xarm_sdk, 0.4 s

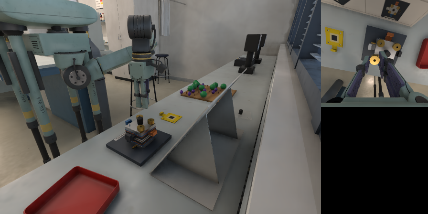R 596 39 160, 0 -1 -100, 21 -98 1, 24. Base. Camera 953 -372 386, -52 75 -42, 82 57 -1
arm.set_servo_cartesian([596.0, 38.9, 160.4, 179.6, 0.0, 12.3])
arm.set_gripper_position(170)
base.move(0.0, 0.0, 0.0)

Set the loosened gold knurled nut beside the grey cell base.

arm.set_servo_cartesian([611.3, 96.1, 125.5, 179.8, -0.1, -36.1])
arm.set_gripper_position(116)
base.move(-0.2, -0.2, 0.0)
